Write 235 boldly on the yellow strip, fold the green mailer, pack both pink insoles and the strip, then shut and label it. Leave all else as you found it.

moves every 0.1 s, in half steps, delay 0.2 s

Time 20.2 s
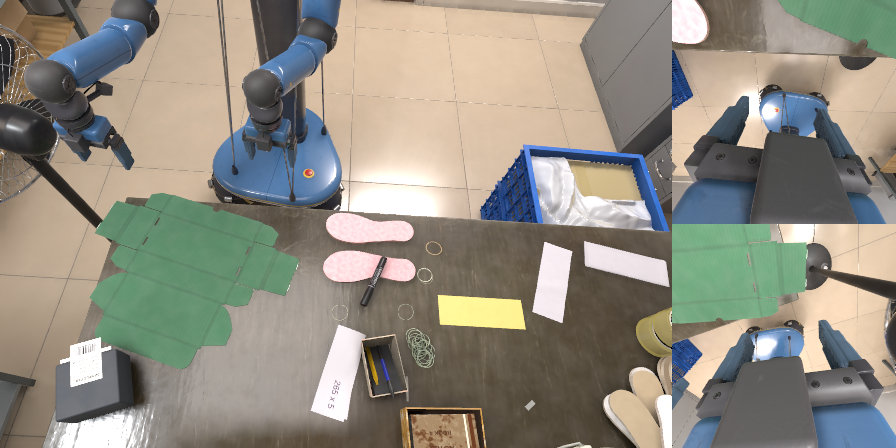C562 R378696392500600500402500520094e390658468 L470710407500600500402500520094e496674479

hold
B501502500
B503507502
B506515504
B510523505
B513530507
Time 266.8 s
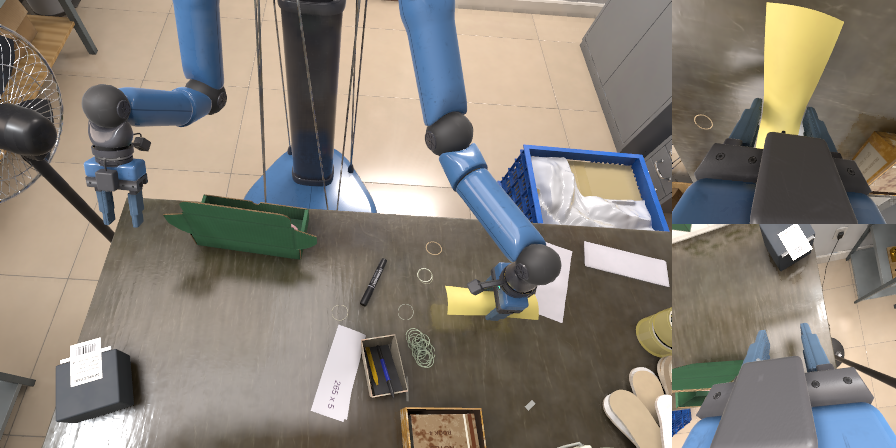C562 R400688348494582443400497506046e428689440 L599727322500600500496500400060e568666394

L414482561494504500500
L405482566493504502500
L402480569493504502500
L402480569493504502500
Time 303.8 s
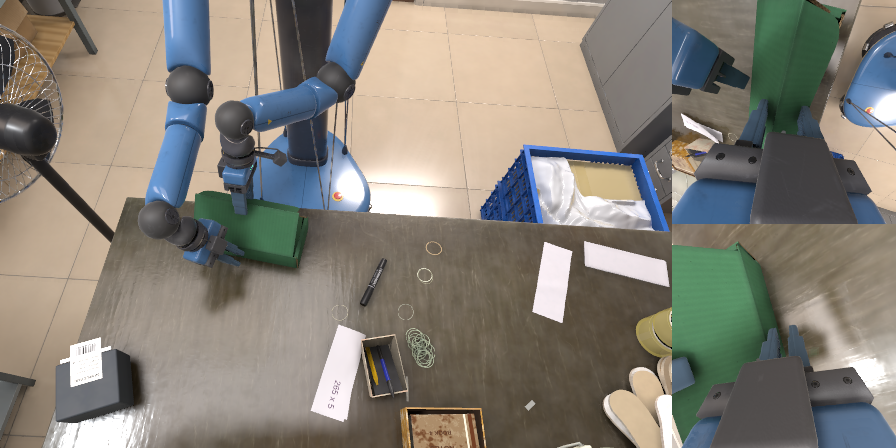C562 R452730347551586504471521406016e426669424 L455713374497597474513526596044e508681446

R502508528
R503508518
hold
hold
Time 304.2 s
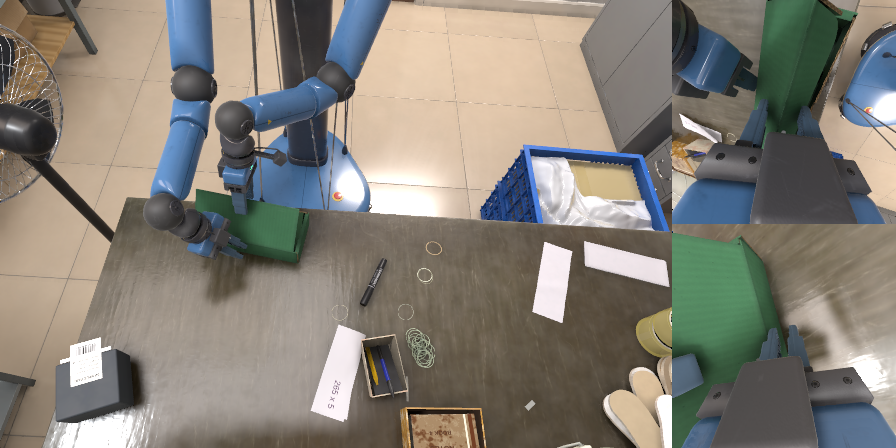C562 R452731352551586503471520406015e426674430 L455713375497597475513525596044e508681445

L501512498494500500500
L500522500490500502500
L502522501487498502500
L502518501486498501500
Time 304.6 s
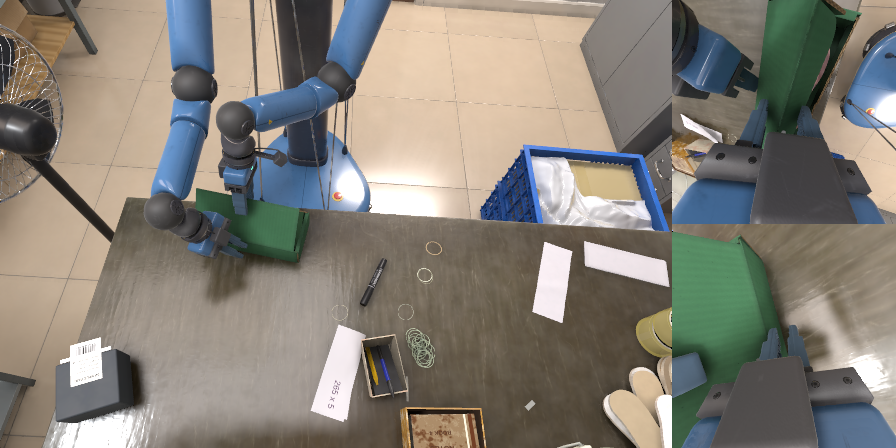C562 R452731353551586503471521406015e426674430 L455714375496596473513527595044e508681446

L502518501489500501500
L502518501489500501500
L502522501490500502500
L502526504493500502500
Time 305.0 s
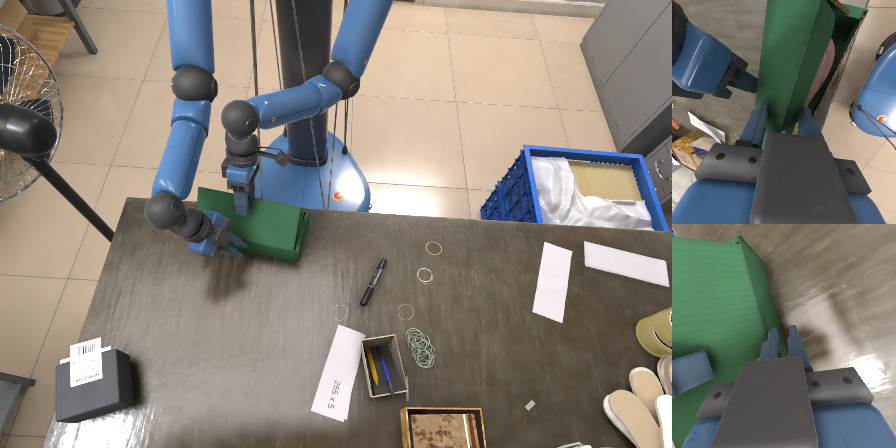C562 R452731353551586503471521406016e426674430 L455717376495593464513536592044e511684451

L502524504500498500500
L502520504508498499500
L500516503513500498500
L502514501514500499500
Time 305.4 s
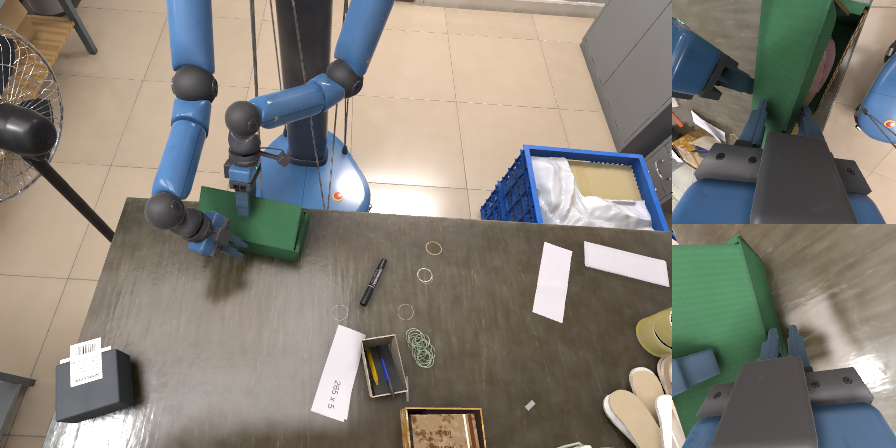C562 R452731353551586503471520406015e426674430 L455720377495592461512540591045e514686454

L502514501514500499500
L502514501514500499500
L502512501514500499500
L500512500513498500500
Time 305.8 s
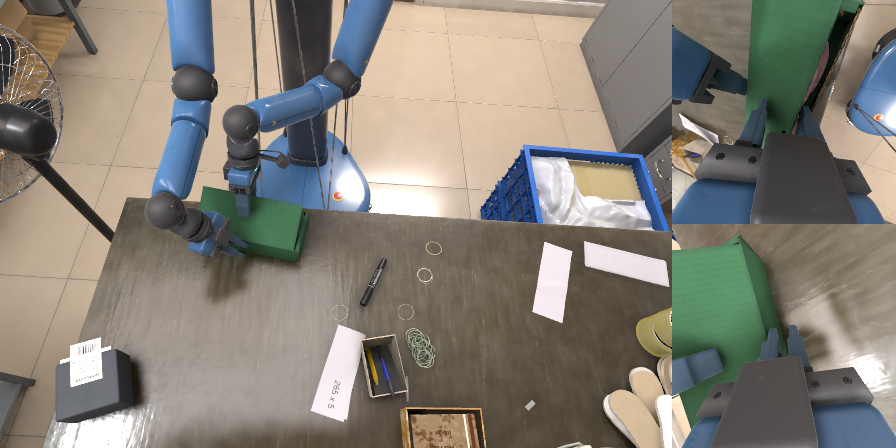C562 R452731353551586503471520406015e426674430 L455721377496595468513532594045e512684452

L500512500510498501500
hold
hold
hold
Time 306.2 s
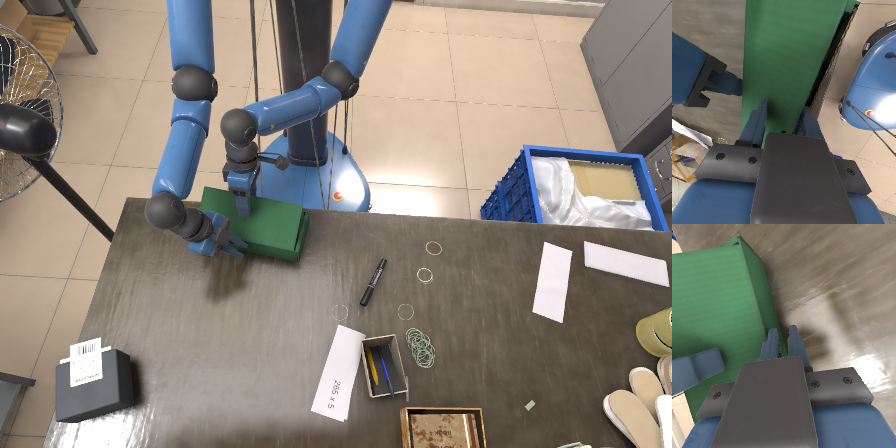C562 R452731353551586503471520406015e426674430 L455722378497596474513526596045e511683450

hold
L502510501503504503504
L502510507504510501500
L502510510506510500500
R500502503 L501508511508506499500
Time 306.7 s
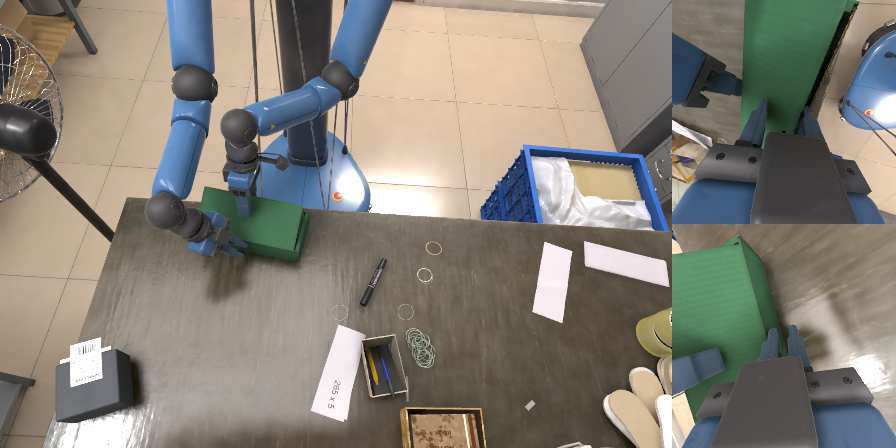C562 R452731353551586503471521406016e426674430 L455722378497597474514526596045e511684450

L501508508513504498500
L502508507515502497500
L502508507517500499500
R498500496 L502510507515500497500
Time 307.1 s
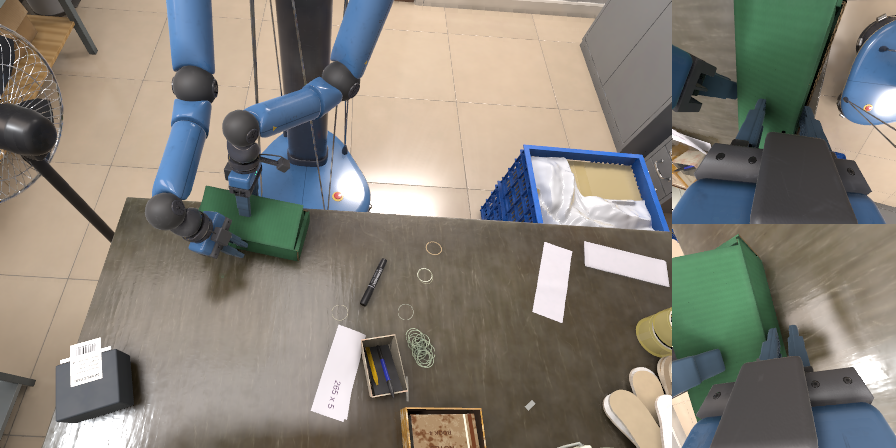C562 R453731353551586504471521407016e426675431 L456723380496598479519521596050e511683449

R491496482500506500500 L502510507515500497500
R483488467500510500500 L502512507517500496500
R483466467500508500500 L502510504515500497500
R489446475 L500510503515500497500
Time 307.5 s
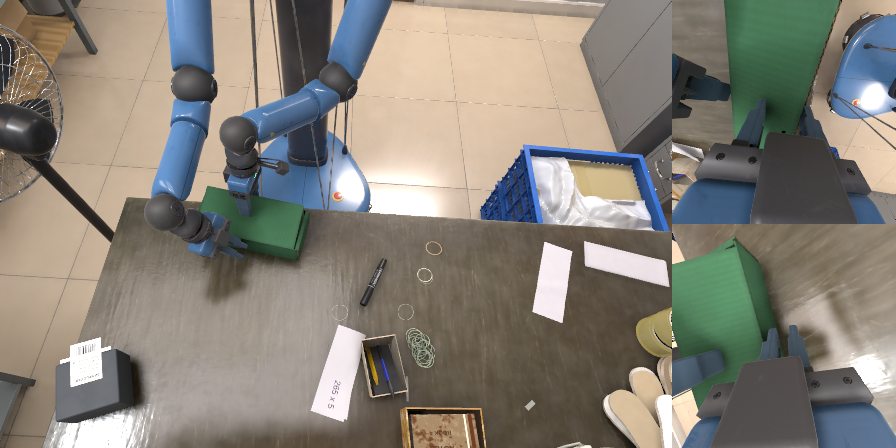C562 R452731352551586503470521407016e426674429 L456724381498599489519512597049e509682446

R497446485499502502500 L500512503515500497500
R499460492 L502512501513500498500
R500478494 L502514501510500498500
R500492497 L500514500508500499500
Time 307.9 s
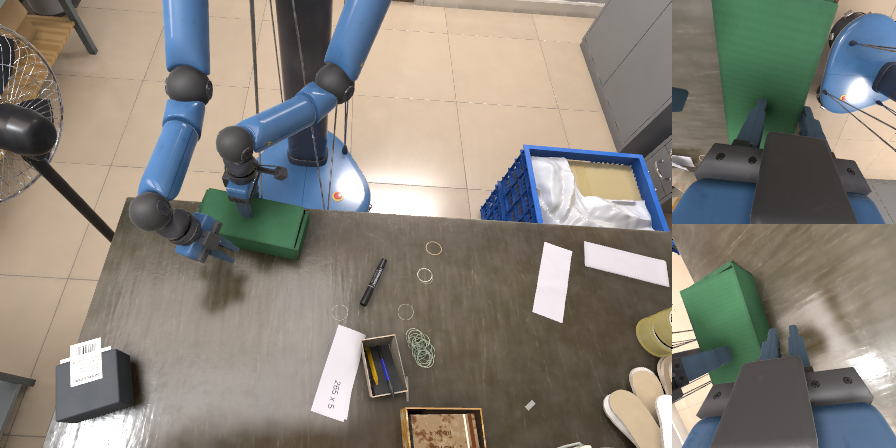C562 R449722346551586501466521408016e425671426 L456725382500600499519501598049e507679442

L500510500506500500500
hold
hold
R484502494492498504519 L501508490501500498460
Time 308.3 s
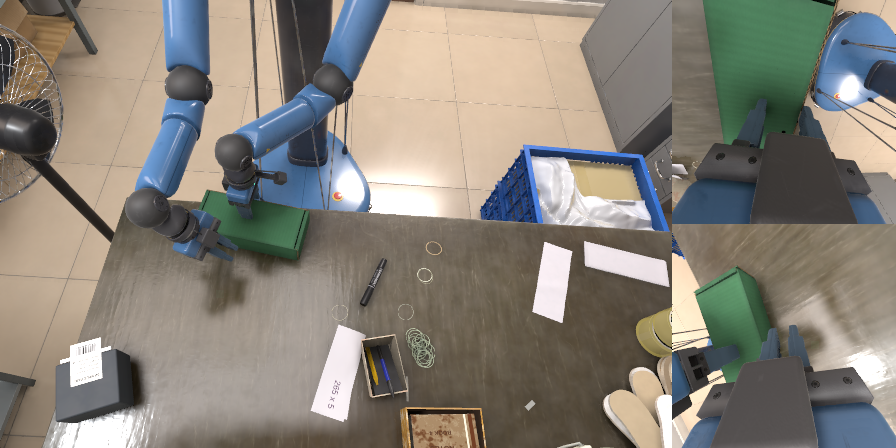C562 R449719346551586500466521408016e425670425 L456727382501600505519495598049e506678440

R468502488481496507500 L500508479501500498460
R450504484470492511500 L501502474503500500460
R437504478463490516500 L501490477
R424504472455490519500 L504462485499496502500
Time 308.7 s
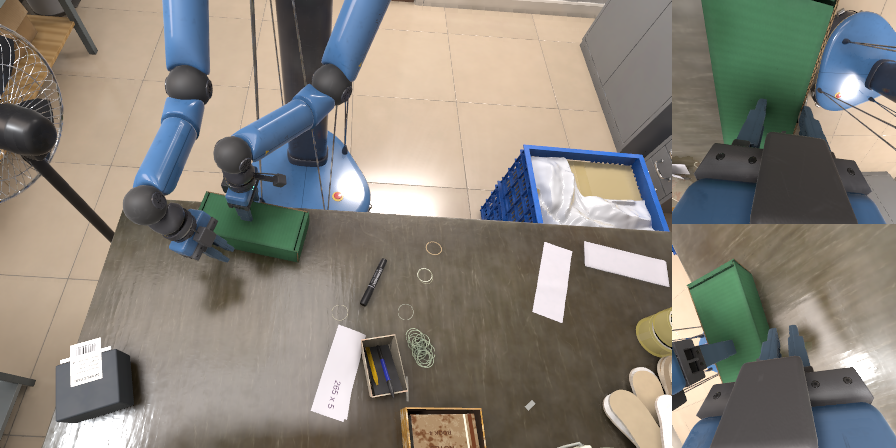C562 R446719345548587495467513407017e424672427 L456727380501600505520495598048e505677438

R417502471448488521500 L515436492495488503461
R413500473445486521500 L542440494491470508500
R411496472445486521500 L569456490487452515500
R412496470444486523500 L583468486484442518500
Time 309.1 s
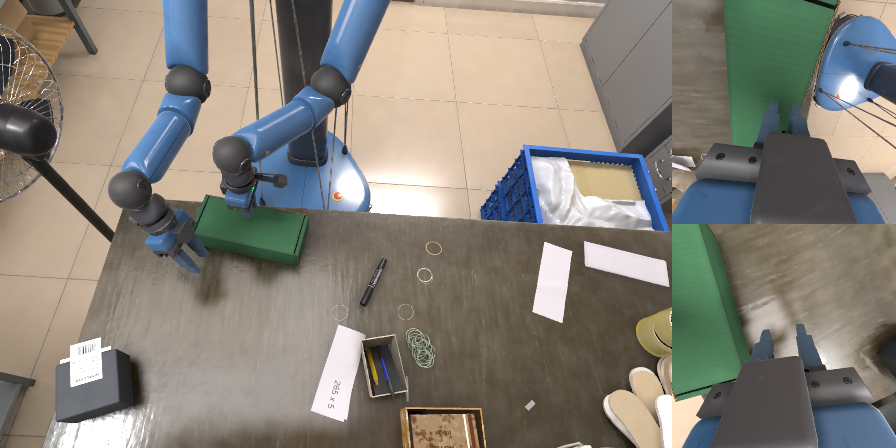C562 R430720339538587469475477406035e421677435 L457719376500600504516496599010e505676436

R412496470444488523500 L587472484484438518500
R414498471445488521500 L588472483484438518500
R417496471446488520500 L588470483482438519500
R426496476450488518500 L590468484482438519500
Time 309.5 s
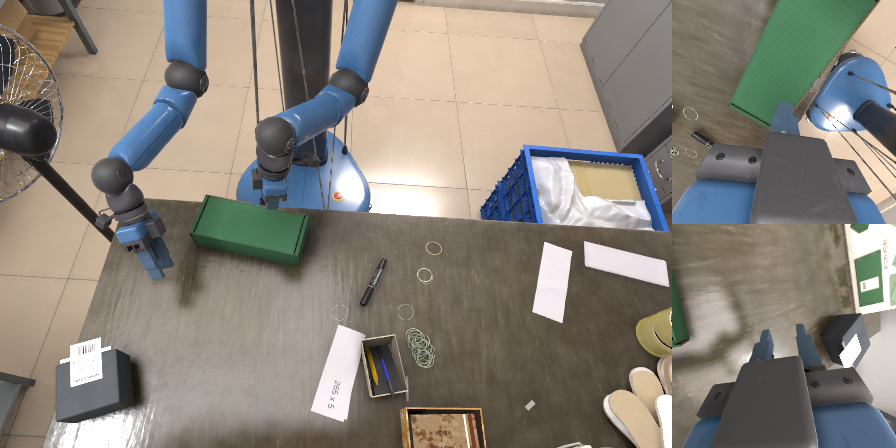C562 R410719332529573438492438422035e417682445 L474711373488599490475507597000e517683443

R439494482459490515500 L590468484483440517500
R454496487470494511500 L595466484483440517500
R468498491479498509500 L604464483484438518500
R485498496 L614458484484440518500
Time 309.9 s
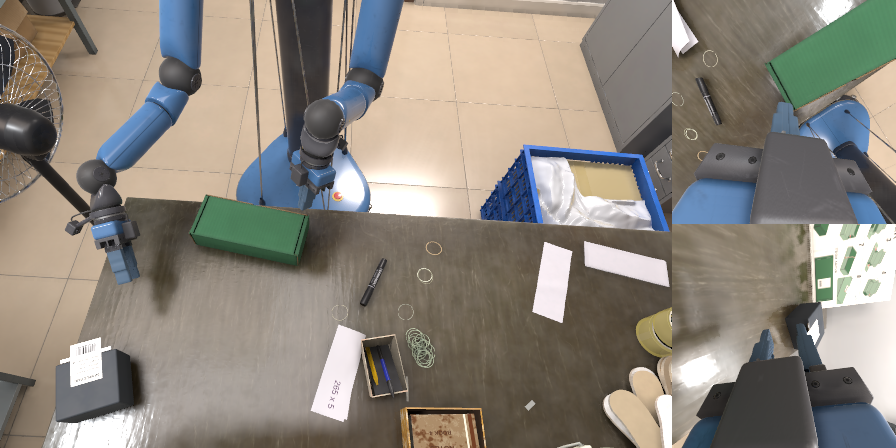C562 R394718327527551418509414449035e412682447 L493704369483594470433511573000e527688453

R496498499496500502500 L618454485483442517500
L611456487484448515500
L596462489487456512500
L570472491491466508500
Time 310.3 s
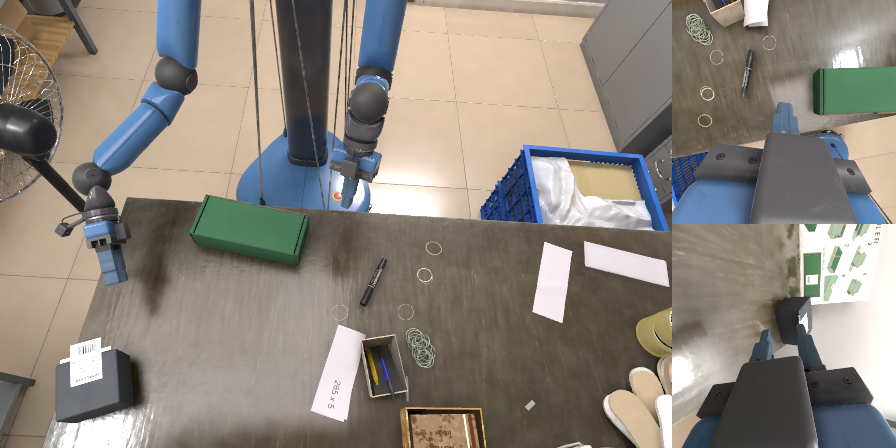C562 R390718326526544414513410458035e410682447 L518695366488587452406506534000e534690459

L548482493493478505500
L524490497496488502500
hold
L500500500
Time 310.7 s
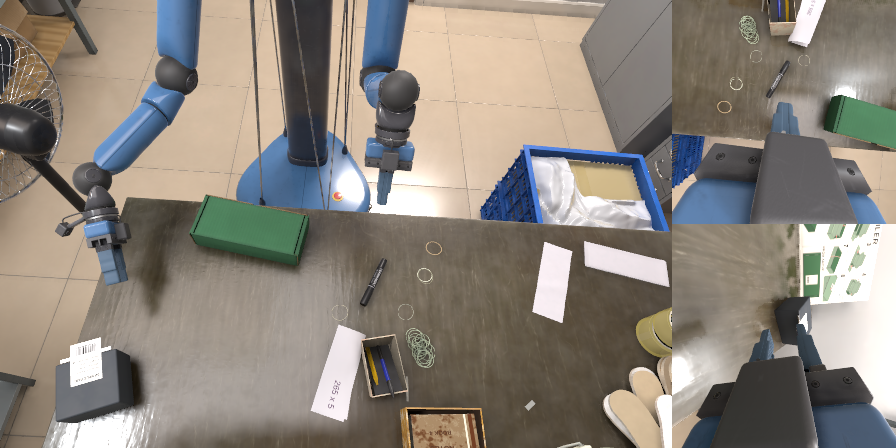C562 R390718326526544414513410458035e410682447 L534688364495582443400500508000e536690460

hold
hold
B504497500
B512493500
B520488500
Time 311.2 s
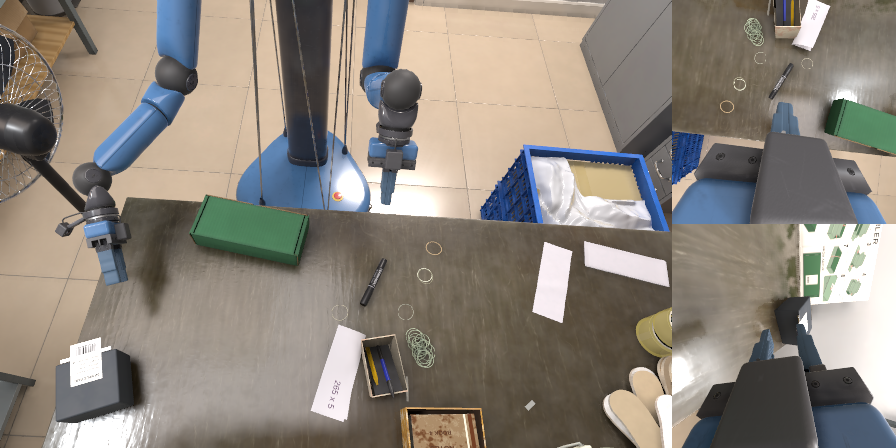C562 R390718326526544414513410458035e410682447 L535688364496582442400500506000e536690460

B525484500
B529482500
B530482500
B527483500
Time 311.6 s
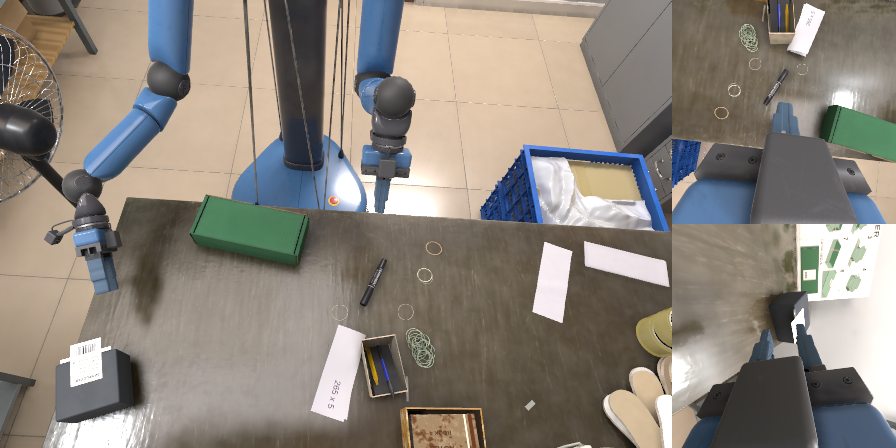C562 R385717319526543414513410459035e405682440 L530688357496582442400500506000e531690453

B522486500
R502496504500500500500 B516491500
B509495500
hold
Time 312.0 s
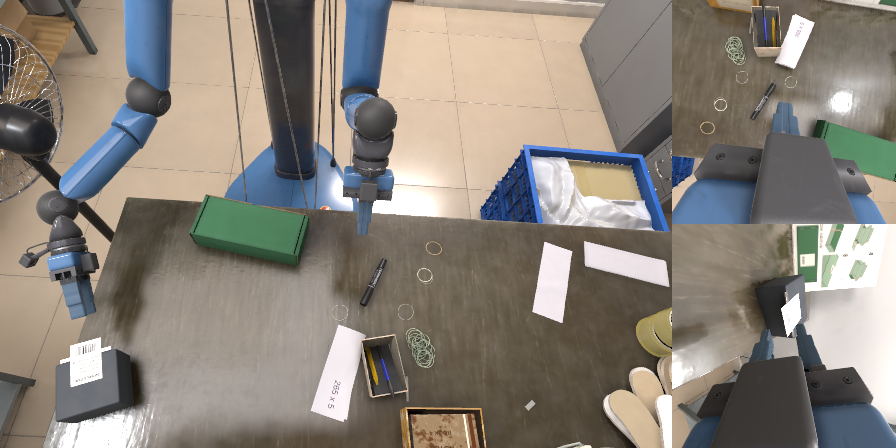C562 R376718307526544414513410458035e397682428 L522688345497582443400500506000e523690441

hold
hold
hold
hold
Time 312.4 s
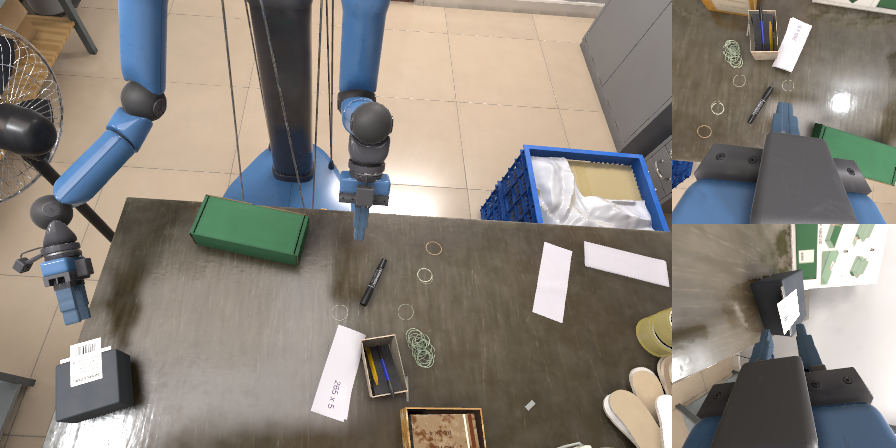C562 R375718305526544414513410458035e396682426 L520688343497582443400500506000e522690439

hold
hold
hold
R501500498
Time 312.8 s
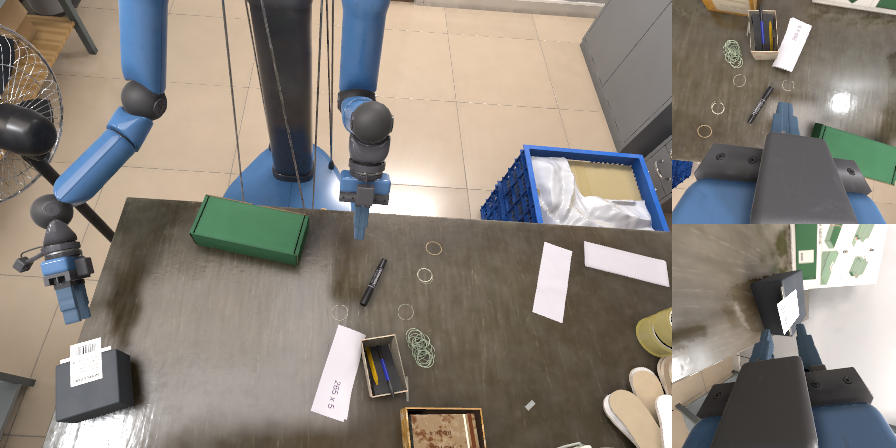C562 R375718305526544414513410458035e396682426 L520688343496582443400500506000e522690439

R503508481500498500500
R504514464
R507518458500498500500
R510520461
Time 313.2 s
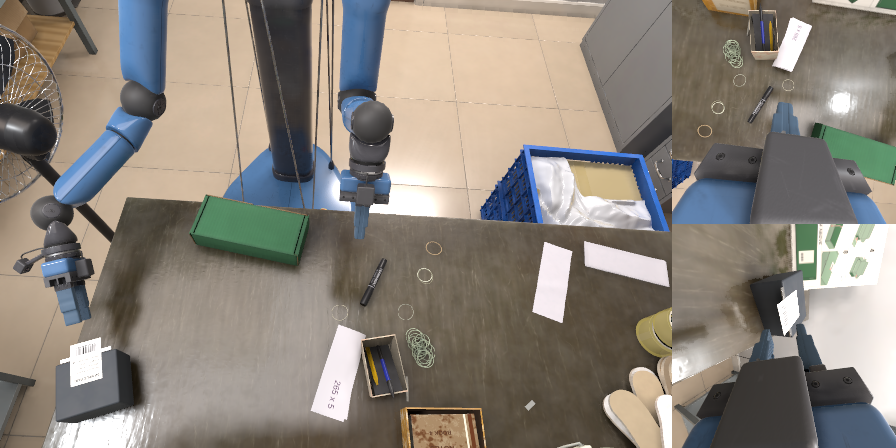C562 R376719303527544414513410458035e395681424 L520688343496582442400500506000e522690439

R511518465
R508514472
R504506485
hold
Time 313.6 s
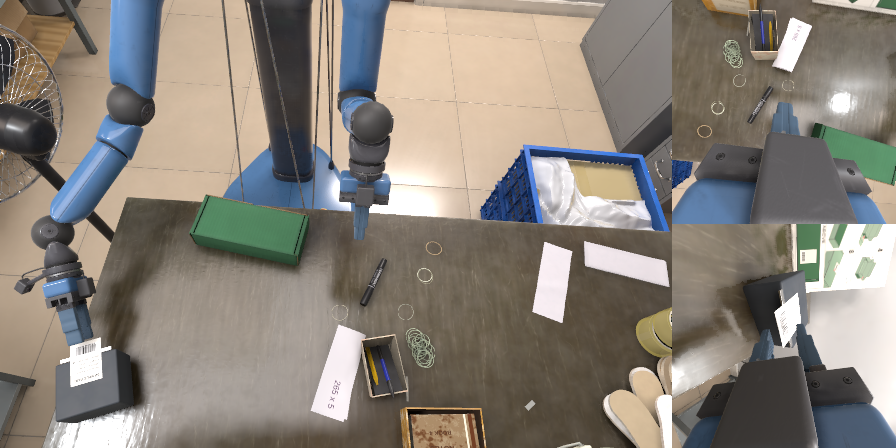C562 R377723294528544414513410459035e393675415 L520688343496582443400500506000e522690439

R500500500
R500500500
hold
R500500500500500500465
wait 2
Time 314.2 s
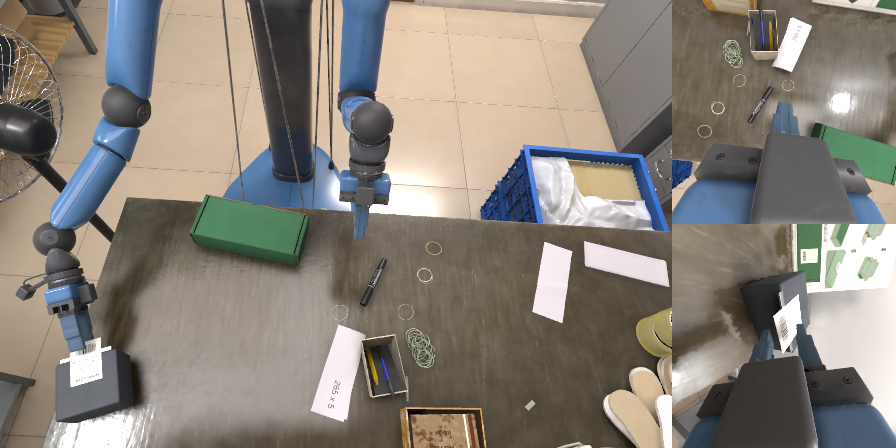C562 R378724292528544414513410458035e392673412 L520688343496582442400500506000e522690439

hold
hold
hold
hold
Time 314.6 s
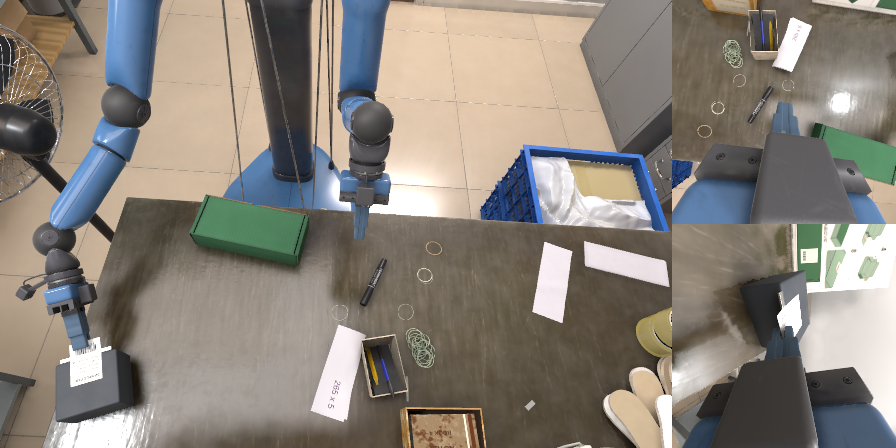C562 R378723292528543414513410459002e392673412 L520688343496582442400500506000e522690439

hold
R494502519 L487506500501510498500
R489494535 L476512501503522497500
R485478545 L465518504504534495500
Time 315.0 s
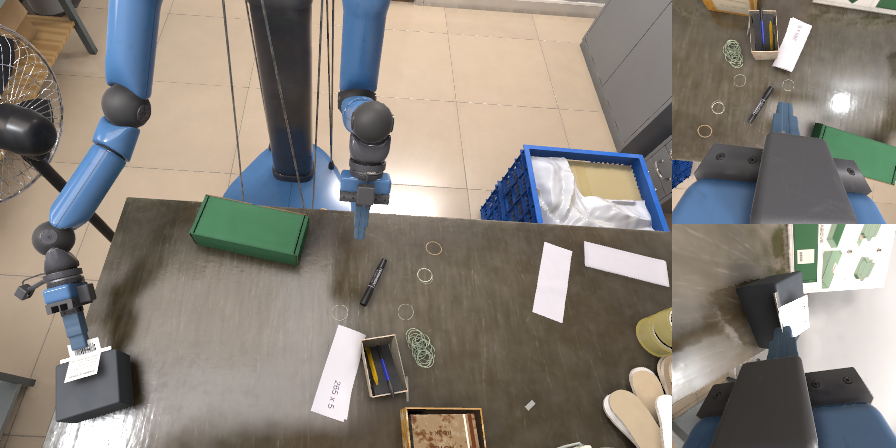C562 R378723292528542414513409460000e392673412 L520688343496582443400500507000e522690439

R484460552 L454522508505544494500
R493454570502502501500 L445528509505554494500
R509452576500504500500 L441530510505560491500
R546470579500512500500 L438532511505562491500
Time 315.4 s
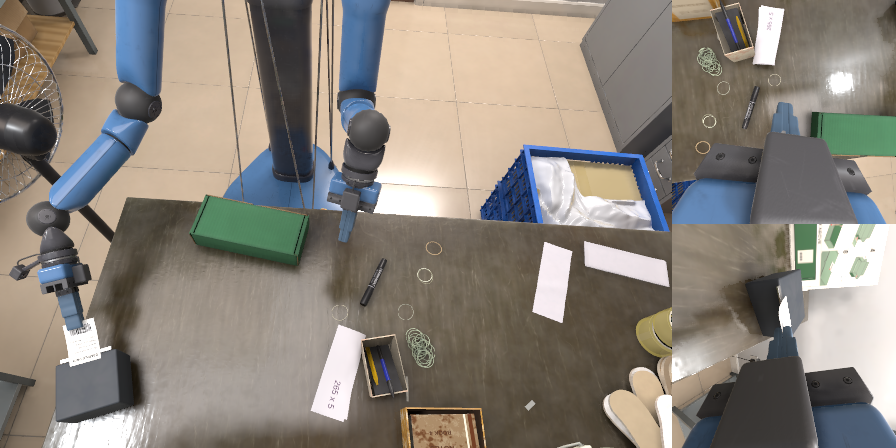C562 R375717303527544414513410458000e394680422 L511693344484584449407503535000e521690439

R583490578500518500500 L438534511506562492500
R601500578500520500500 L441534510506562492500
R604502578501522498500 L441532510506562492500
R604504578501522498500 L440532512508562491500
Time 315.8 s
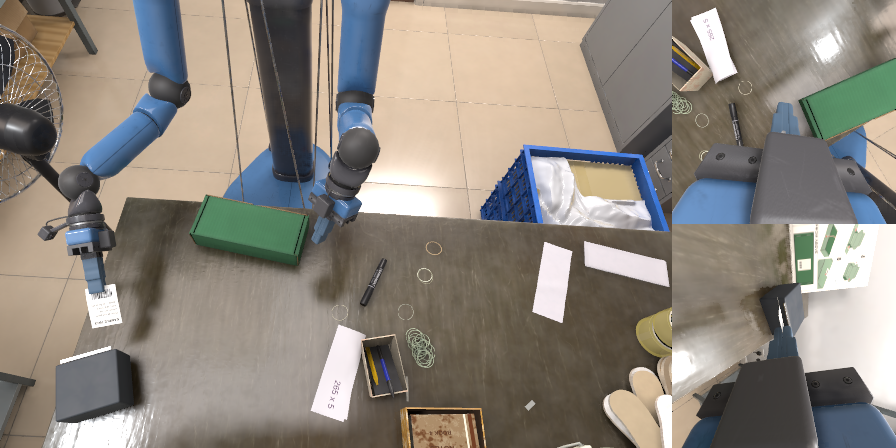C562 R387712321518545412509411456000e405689443 L498701346468588464433506574000e520689437

R600504577500520500500 L443532512508560491500
R580500563500516500500 L455526509505548494500
R560500546500512500500 L468518507504536495500
R551502538500510500500 L472516505504530495500
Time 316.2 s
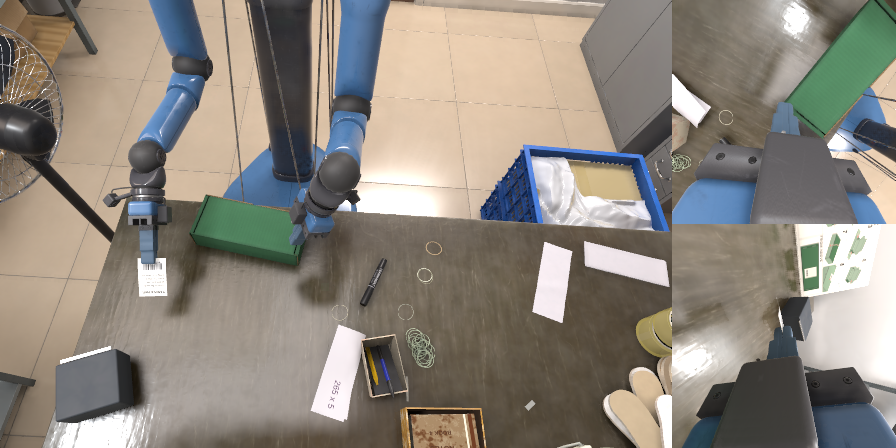C562 R409713338503546411502411454000e414691467 L485708348462591485474505596000e518687430

R551504538501510498500 L473514504503530497500
R551502538501510498500 L476514506503526497500
R550502540500510500500 L479512506503522497500
R549500539500510500500 L483510504503522497500
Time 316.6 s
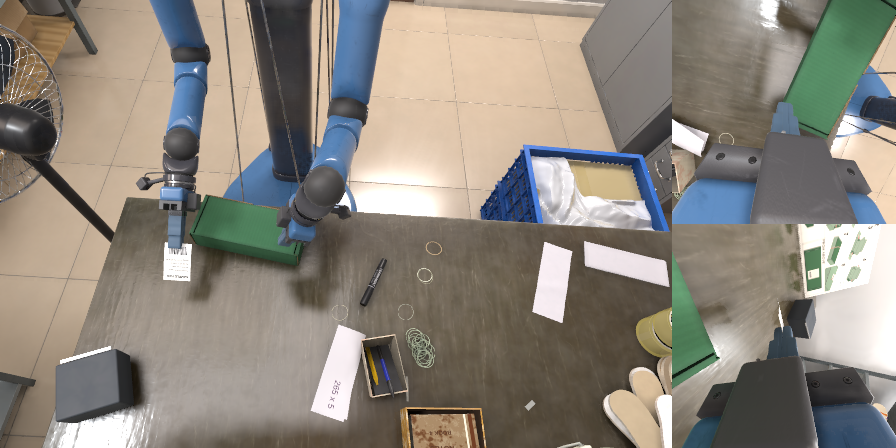C562 R421713347496546412498411454000e412690477 L479711350463593497498503600000e516686425

R550502540500512500500 L482510503503522497500
R560502546501514498500 L482510503503520497500
R567502551501514498500 L483510504501518498500
R555500544500512500500 L490506502500512500500
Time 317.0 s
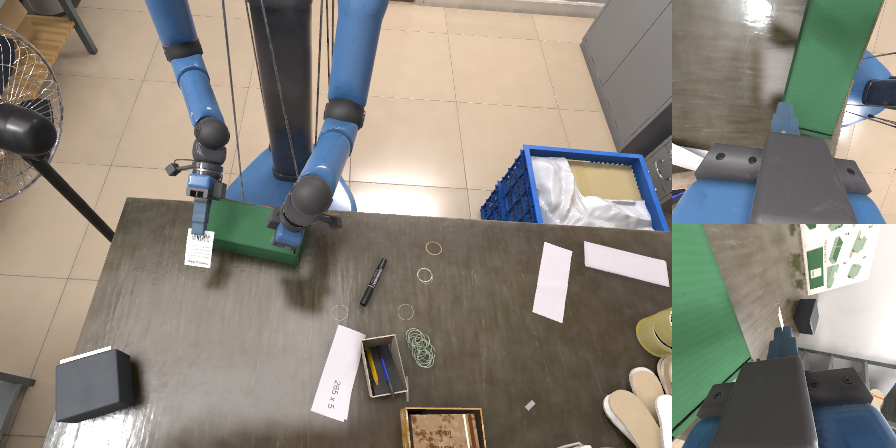C562 R432713356488546412494411454000e406689480 L475714351465594505514501599000e513684422

R537500531500508500500
R518502516
hold
hold
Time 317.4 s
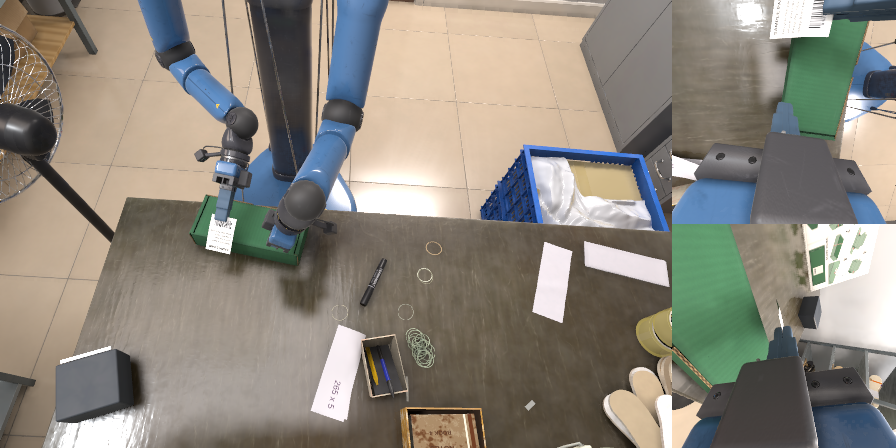C562 R443713364481546413490411455000e402689476 L473715351466594507522500598000e512684420

hold
R500498500
R502490501e501492498 L500490500e500492500
R502476501e501476498 L500476500e500476500
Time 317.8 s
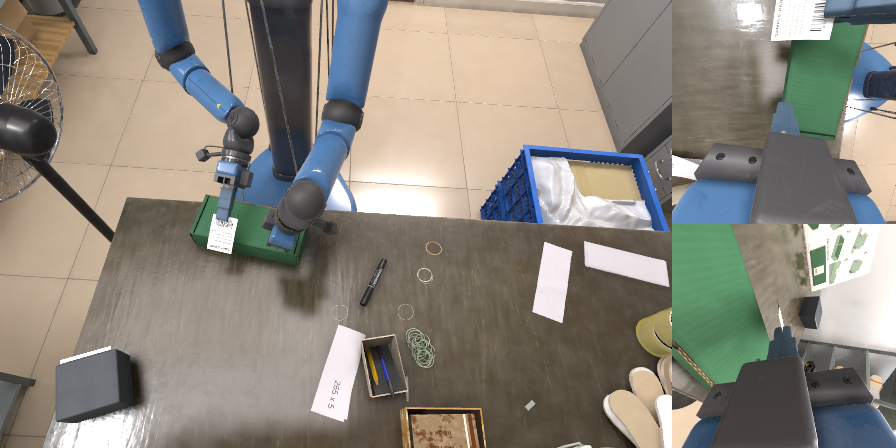C562 R443714364481547414490412454000e402689476 L473715351466594507521500598000e512684420

R500460500e501462498 L500460500e500462500
R500450500e501458498 L500450503e498456499
R500450500e501458498 L500448503e498458499
R500454500e501460498 L500454500e498458499
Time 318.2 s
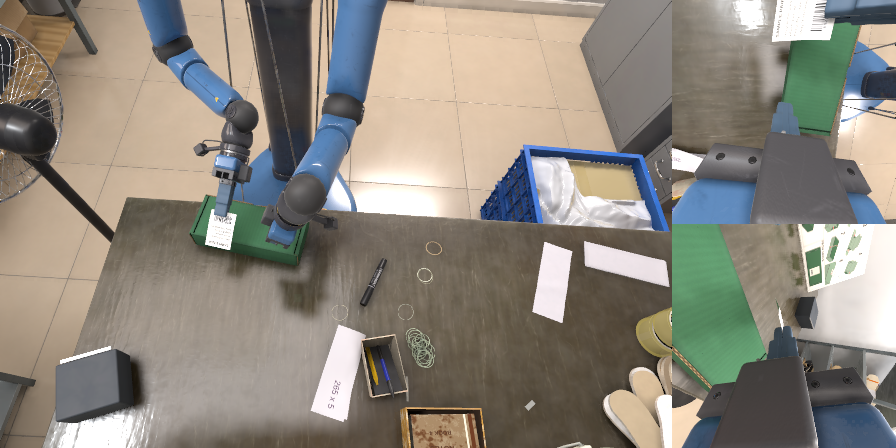C562 R443707364481547414490412454000e402685476 L473708351466594507521500598000e512679420

R500458500e500460500 L500460500e498458499
R500460500e500460500 L500462500e500460500
R500462500e500460500 L500462500e500460500
R500468500e500460500 L500468500e499460502
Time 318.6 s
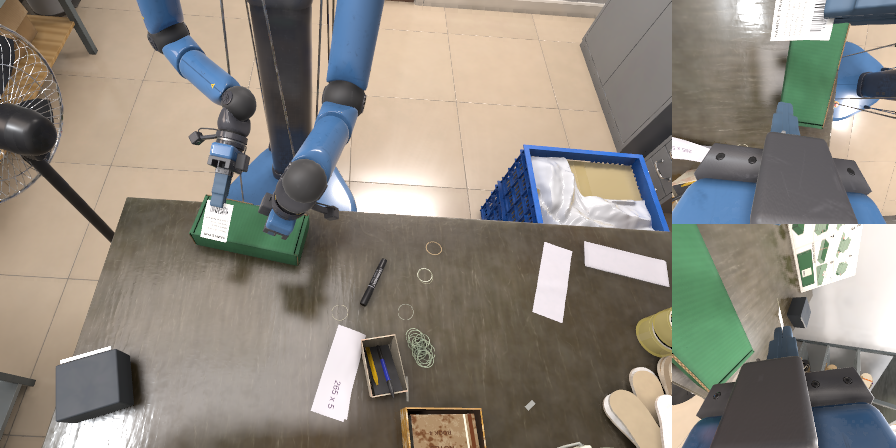C562 R443697364481547414490412454000e402676476 L473698351466594507521500598000e512670420

R500482500e500470500 L500482500e500472503
hold
hold
R500500500
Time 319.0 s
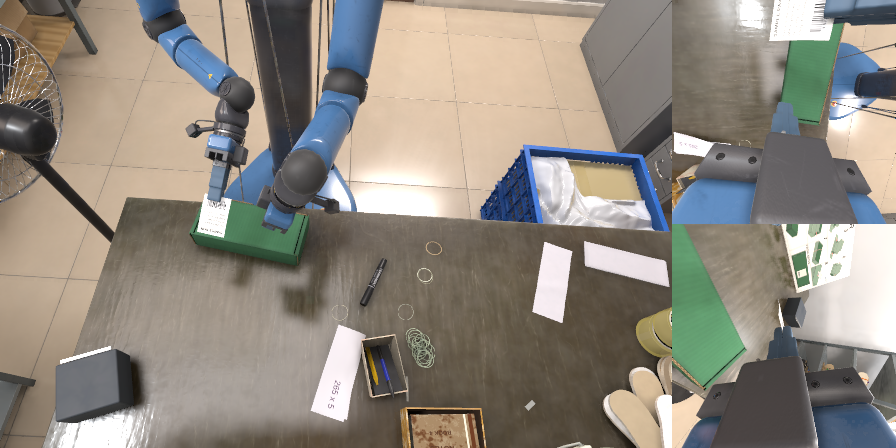C562 R443691364481547414490412454000e402667476 L473693351466594507521500598000e512662420

L500498500
hold
B496503500
B488510501
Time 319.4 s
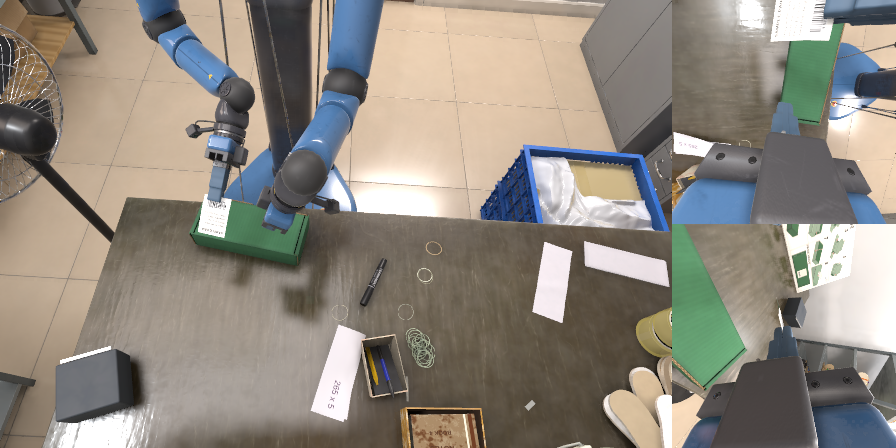C562 R443692364481547414490412454000e402667476 L473693351466594507521500598000e512662421

B479517502
B474520502
B476519502
B483514502
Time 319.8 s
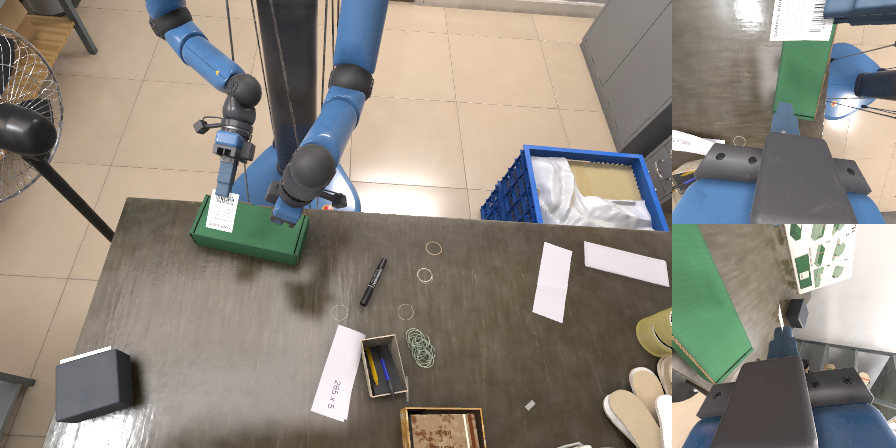C562 R448692369482547414490412454000e406667480 L478694356466594508521500598000e517662425

hold
hold
hold
L495502496501500498500
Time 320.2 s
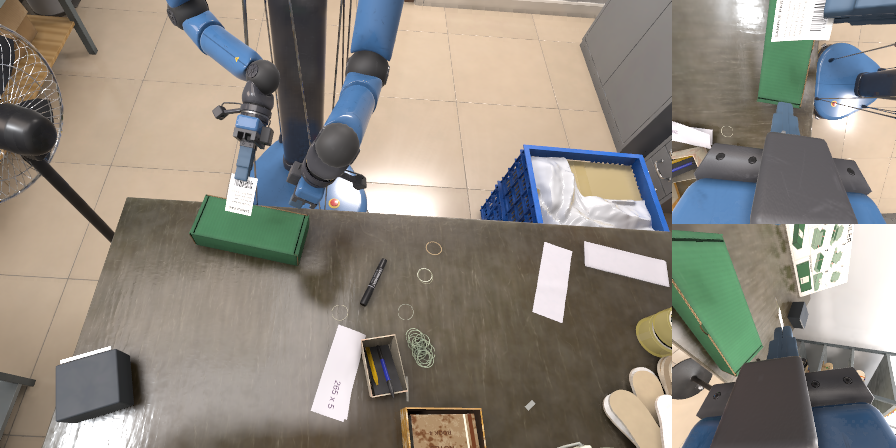C562 R455691377482546413491411455000e413667487 L486692364465594506520501598000e524662433

hold
hold
hold
hold
